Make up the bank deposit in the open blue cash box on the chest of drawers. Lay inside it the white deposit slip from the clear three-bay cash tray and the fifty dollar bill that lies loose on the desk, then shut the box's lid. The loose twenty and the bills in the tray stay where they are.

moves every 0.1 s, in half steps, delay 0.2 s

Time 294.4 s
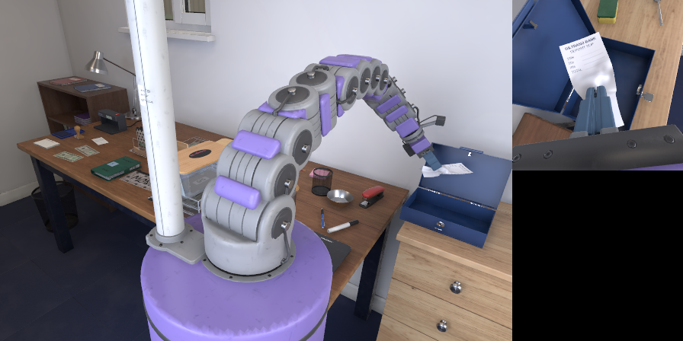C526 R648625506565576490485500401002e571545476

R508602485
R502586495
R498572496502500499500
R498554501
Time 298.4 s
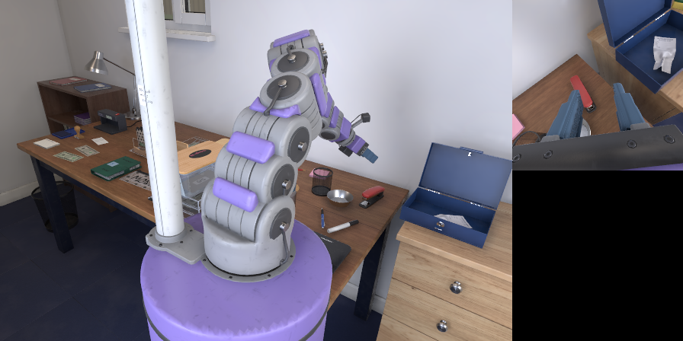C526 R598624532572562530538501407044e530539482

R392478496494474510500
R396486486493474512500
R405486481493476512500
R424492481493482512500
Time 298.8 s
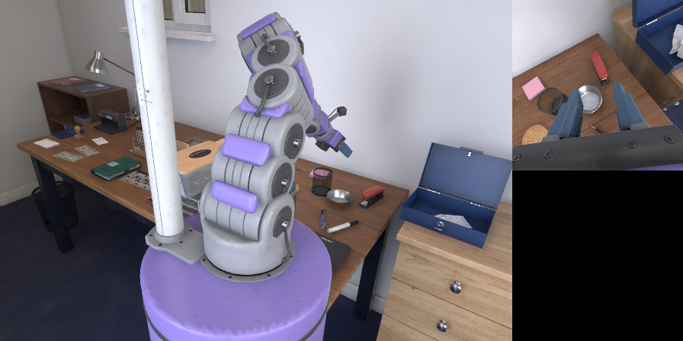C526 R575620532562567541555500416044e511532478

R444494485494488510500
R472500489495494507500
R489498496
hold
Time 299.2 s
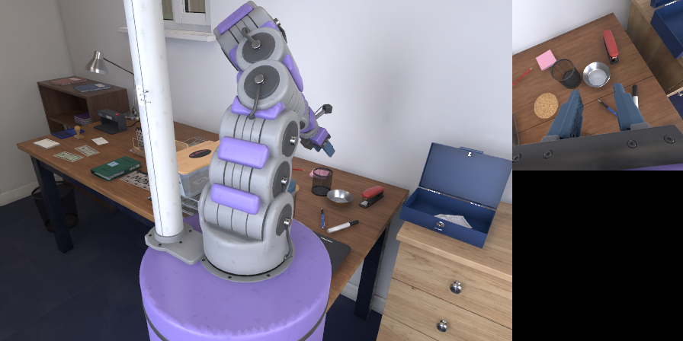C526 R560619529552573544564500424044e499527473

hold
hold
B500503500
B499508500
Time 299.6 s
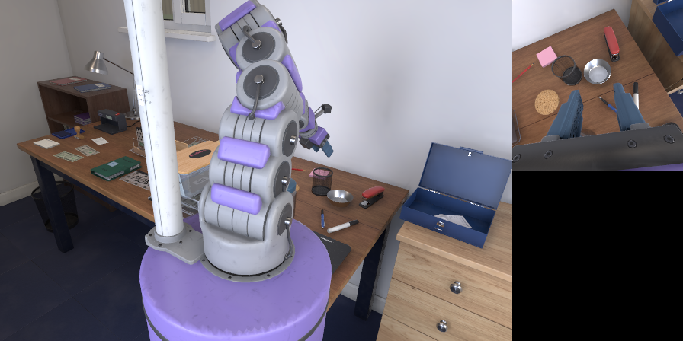C526 R560619529551574544565500424044e500526473

B499513500
B499518500
B498523500
B497528500
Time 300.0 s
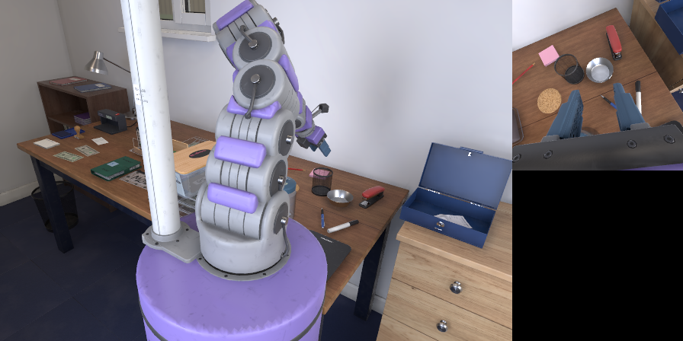C526 R557618530551574544565501424044e497526474

B497532500
B497537500
B496541500
B496545500
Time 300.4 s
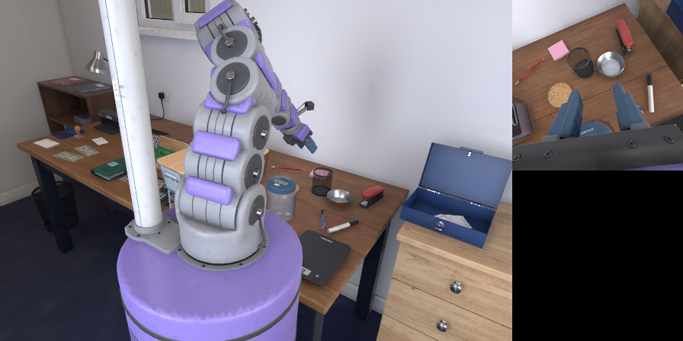C526 R545619537551574544565501424044e486526480

B496549500
B495553500
B495558500
B495561500
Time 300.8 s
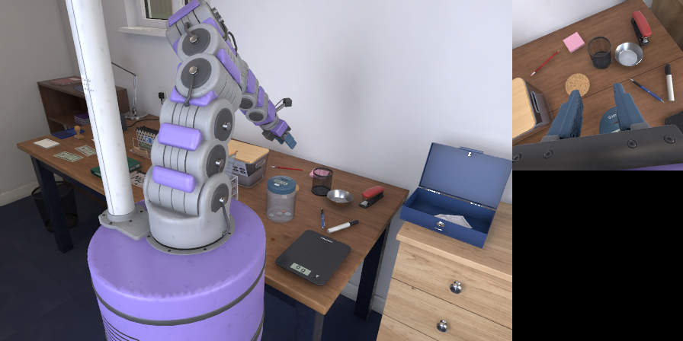C526 R528619547551574544565501424044e470526490

B495563500
B494565500
B494568500
B494569500
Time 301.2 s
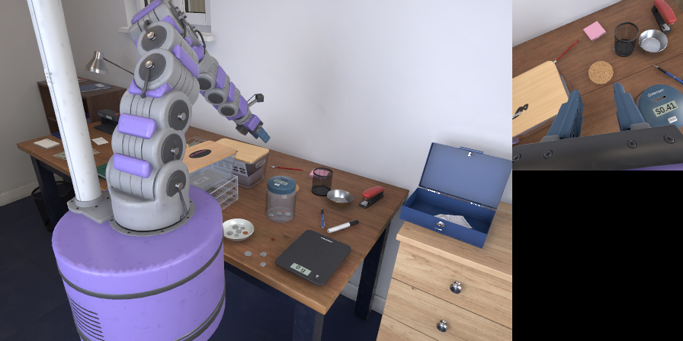C526 R504619560551574544565500424044e447526503

B493571500
B493573500
B494574500
B494573500
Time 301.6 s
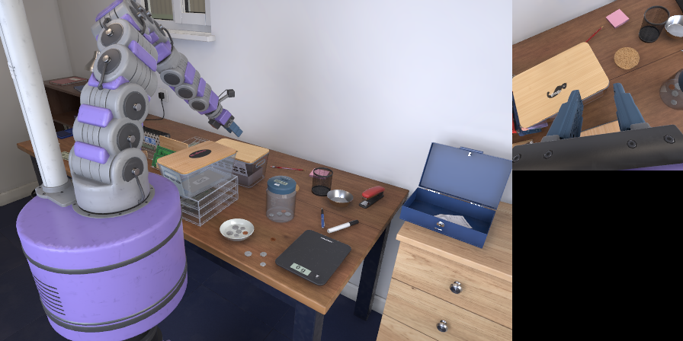C526 R477619575551574544565501424044e420526517

B493575500
B493574500
B494573500
B494571500
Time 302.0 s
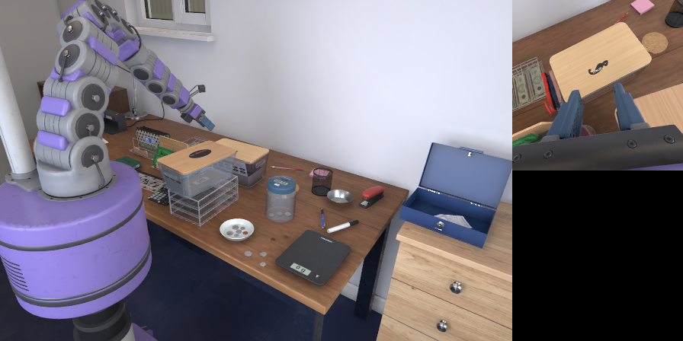C526 R452619589551574544565500424044e392526533

B494571500
B494569500
B494568500
B494564500
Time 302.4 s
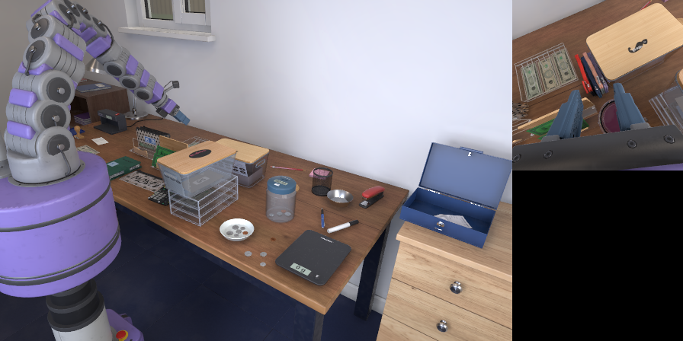C526 R424619605551574544565500424044e364526549

B494562500
B495558500
B495555500
B495552500
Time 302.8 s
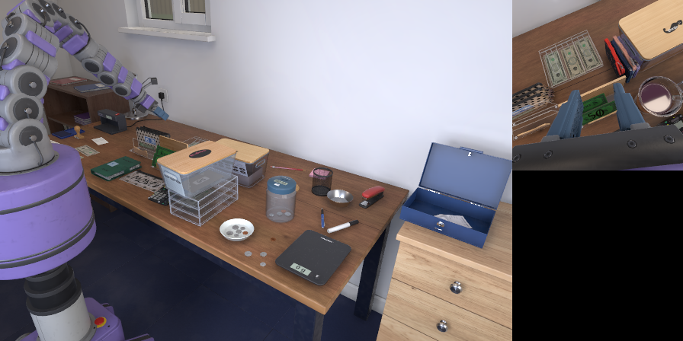C526 R396619620551574544565500424044e339526563

B496548500
B496544500
B496539500
B497535500
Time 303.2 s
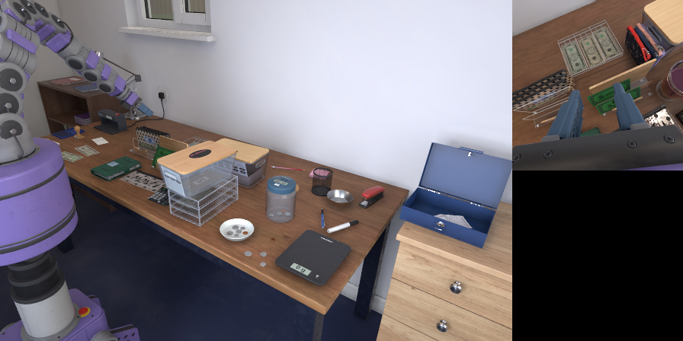C526 R379618630551574544565500424044e319526574

B498530500
B498526500
B498521500
B498516500
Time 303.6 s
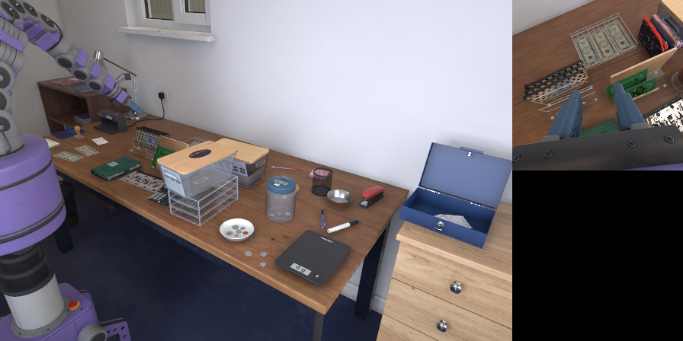C526 R364619638551574544565500424044e305526581

B499510500
B500505500
hold
hold
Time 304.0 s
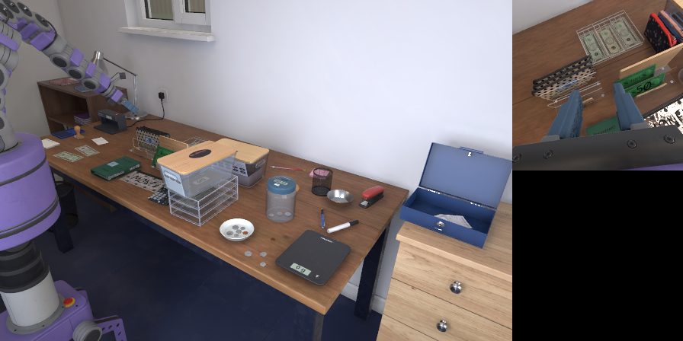C526 R358619641551574544565500424044e299526585

hold
hold
R495498498
R473504504
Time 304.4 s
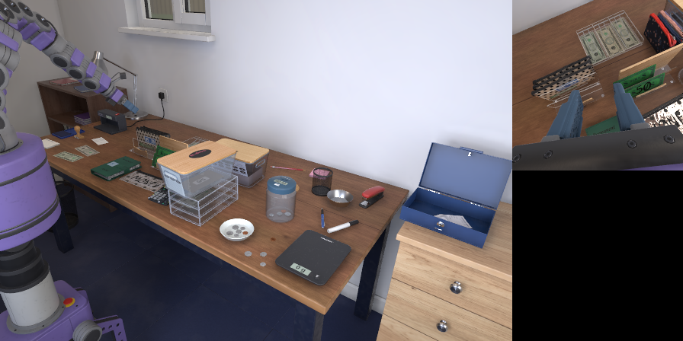C526 R359619641551574544565500424044e298526585

R448510512
R425516518
R407520522500498500500
R398522524
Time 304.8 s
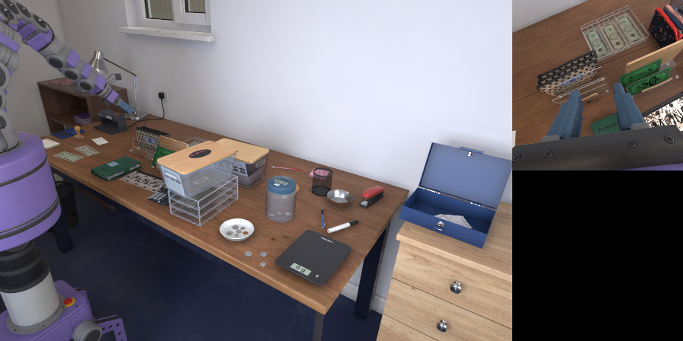C526 R351620643551574544565500424044e295526586

R398522524500498500500
R396524523500496500500
R398524522
R396524523502496499500
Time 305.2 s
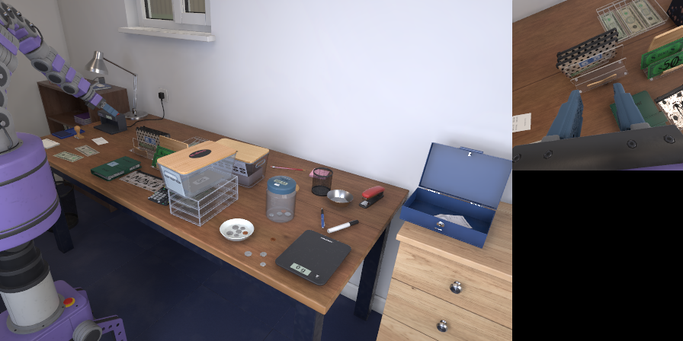C526 R329626649551574545566500425044e282529589

R397522525502494499500
R396528523502490499500
R399532521502488499500
R401536521503488501500
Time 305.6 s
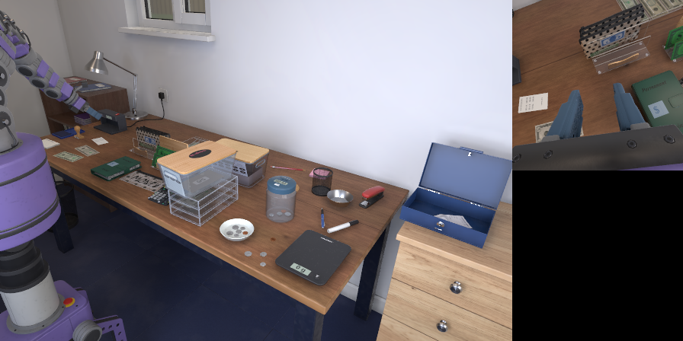C526 R308631654550573546568500427044e269535592

R404546517503486501500
R411556514502486499500
R412558515504486498500
R417564513502486499500
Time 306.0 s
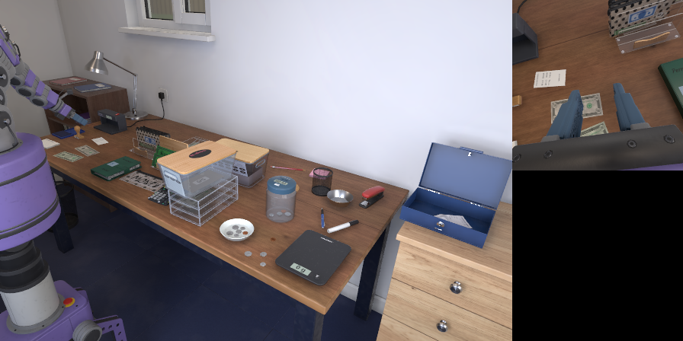C526 R284642660546572552575500434044e257544593

R424560512503488501500
R444550507503490501500
R459534506503492501500
R483516501
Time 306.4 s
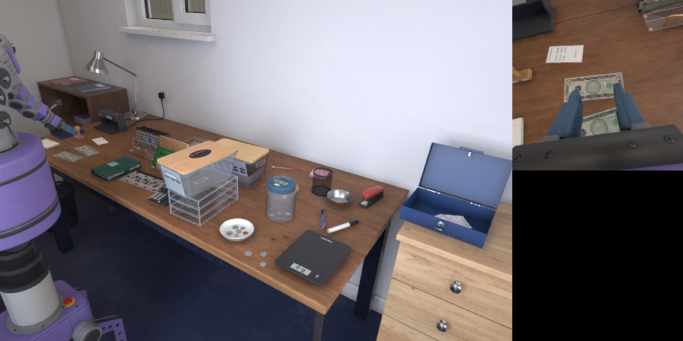C526 R267656663542572556580499441044e250559594

hold
R501494497
hold
hold
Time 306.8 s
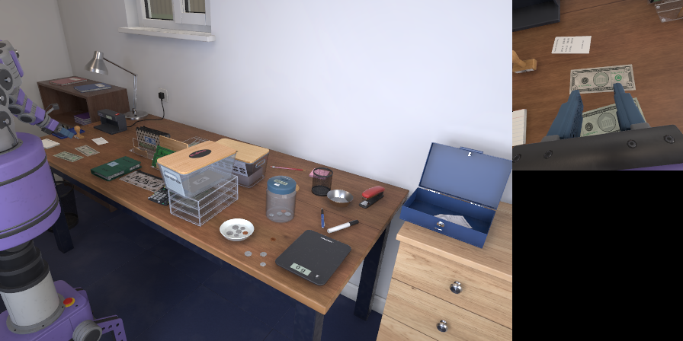C526 R263660664540571557582500443044e249565594

hold
R503496496
hold
R503496496
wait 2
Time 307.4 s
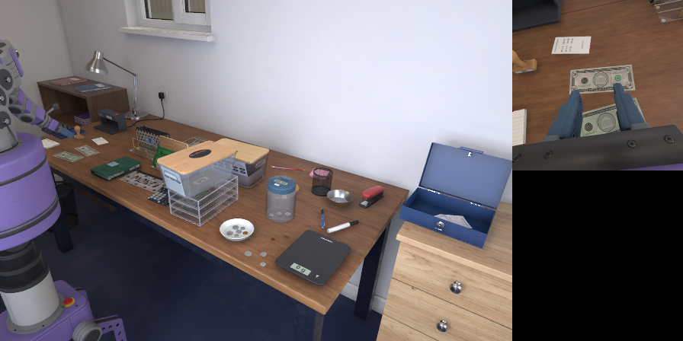C526 R263660664540571557582500443044e249565594

hold
R510508513
R523522529
R537536545502498499500
R542544551
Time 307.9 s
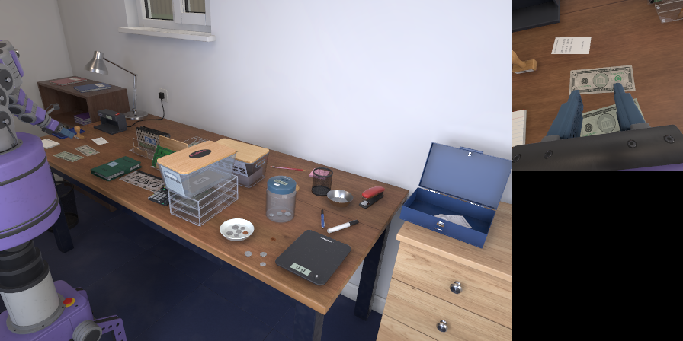C526 R264660665540571557582500443044e250566595

R540548547
R531550538
R523550525
R512548512
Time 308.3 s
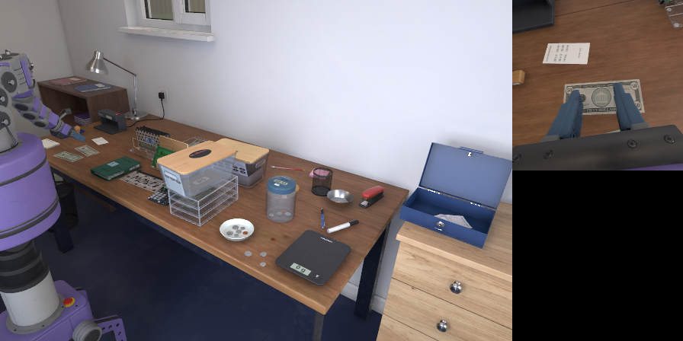C526 R272670675540571558582499443044e260578603

R505540502e503552505
R502528499
R499518498
R503516496500500500500
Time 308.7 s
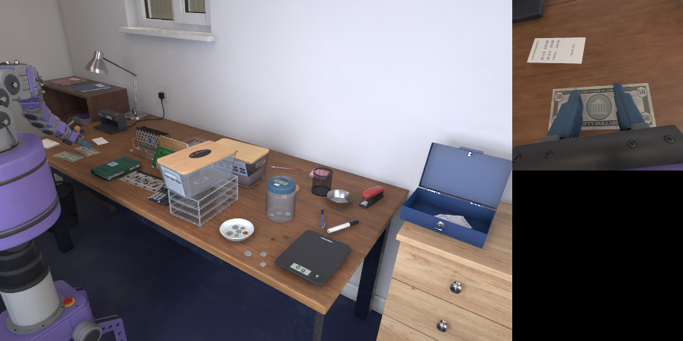C526 R275681679540571558582499443044e264590606

R503508496
R500504496
hold
hold
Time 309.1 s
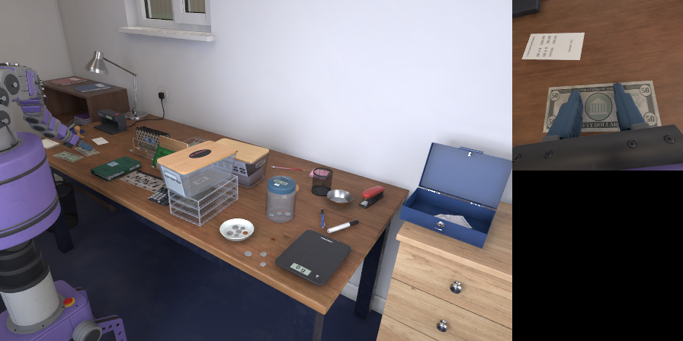C526 R275684679540571558582500443044e264593606

R500504496500500500490
R500504496500500500490
R500504496498500501490
R502504495498500501490
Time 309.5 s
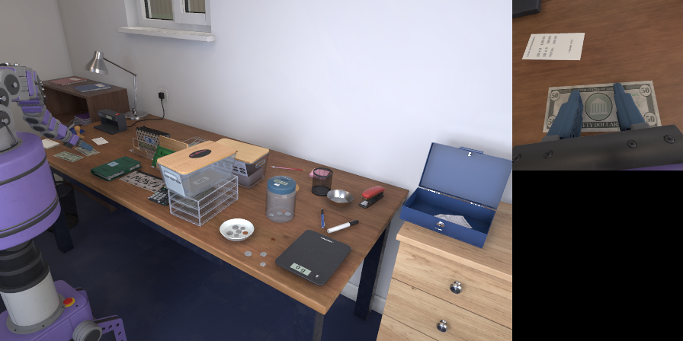C526 R275684679541570558582500443041e264594606

R502504495500500500490
R500504496500500500490
R500504496498500501490
R502504495498500501493
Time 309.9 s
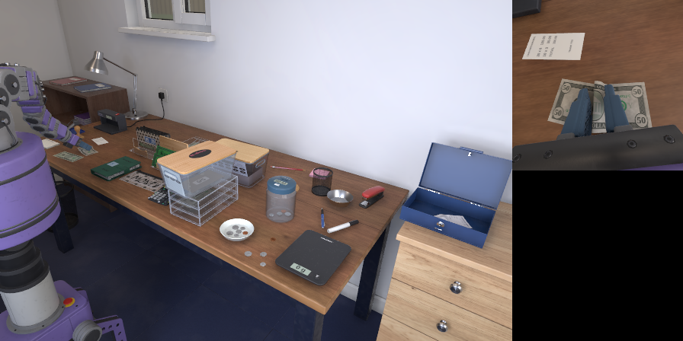C526 R275684679541570559582500443021e264594606

R502504495498500501494
hold
hold
hold
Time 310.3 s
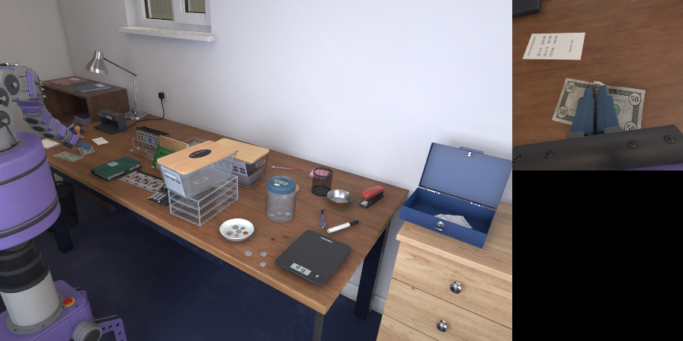C526 R275684679540570558582500443006e264594606

hold
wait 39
R503480496
R503456496
R503438501501496502500
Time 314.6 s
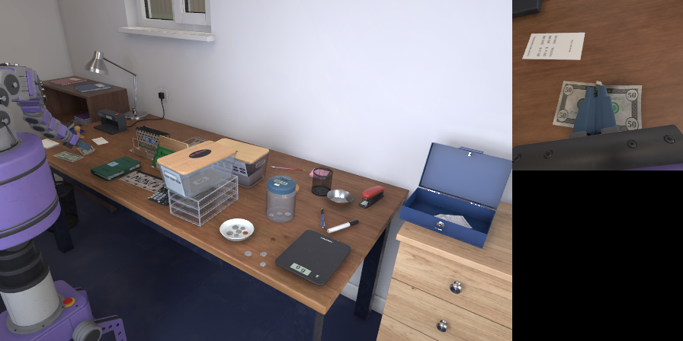C526 R275684679540571558582499443003e264594606

R504430505501494502500
R513418509498490501500
R524406517498486501500
R542404518496488502500
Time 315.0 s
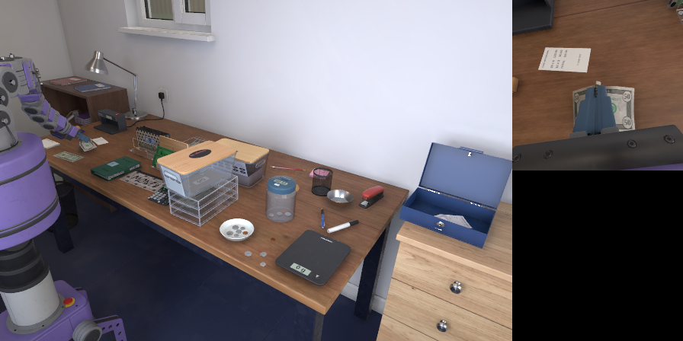C526 R276671680538571560585500447003e264581606

R561408517496494502500
R570416517496498502500
R582422514
R586426512496504502500
